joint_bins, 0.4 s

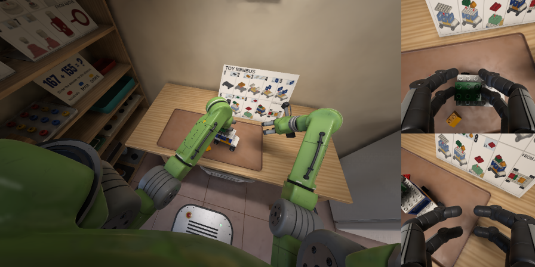R joints 11 -28 96 49 59 -110 88, 575 -196 172, 49 31 -82, 53 -85 0, 16, tips 19 -16 130, 18 16 130, -18 16 131, -18 -17 131. L joints -23 -28 96 46 25 -100 131, 561 18 139, 50 -10 -86, -20 -98 0, 31, tips 18 24 147, 18 -24 147, -18 -29 148, -18 29 148. Torso joints 661. Base. Head 15 56. Camera 102 18 697, 54 15 -83, 26 -96 0

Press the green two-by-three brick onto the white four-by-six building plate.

128 128 128 128 128 128 128 32 128 128 128 128 128 128 128 128 128 128 128 128 128 127 126 129 127 131 127 63 128 128 128 128 128 128 128 131 127 128 125 126 128 128 128 128 128 128
